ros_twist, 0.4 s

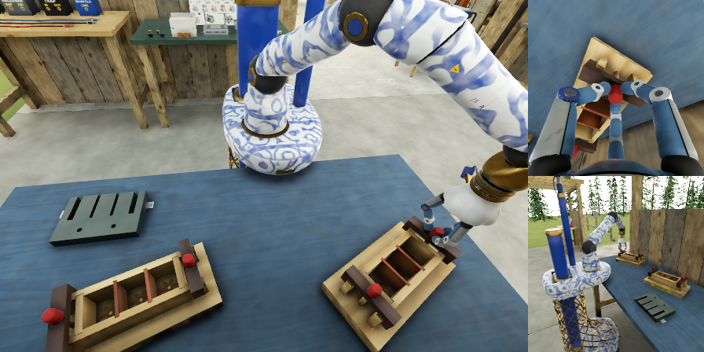R 514 321 112, -2 -2 -100, 91 42 -2, 19, tips 0 -17 145, 15 8 145, -16 9 145. Base. Camera 721 -135 570, -68 15 -72, 17 99 4

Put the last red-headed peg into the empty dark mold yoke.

twist: {linear: {x: -0.001, y: 0.000, z: 0.024}, angular: {x: 0.00, y: 0.00, z: 0.00}}
gripper: {position: 0.025}
thumb: {thumb_x: 0.000, thumb_y: -0.009, thumb_z: 0.001}
index: {index_x: 0.010, index_y: 0.005, index_z: 0.002}
middle: {middle_x: -0.010, middle_y: 0.005, middle_z: 0.002}
cmd_vel: {linear: {x: 0.000, y: 0.000}, angular: {z: 0.000}}
